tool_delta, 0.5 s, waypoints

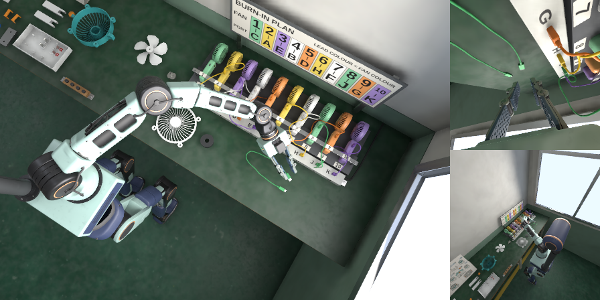R 222 1160 155, 44 66 -60, 81 -1 58, 30. Base. Camera 1232, -1 98 20, 100 1 0

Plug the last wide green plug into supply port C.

R536506531500500500500
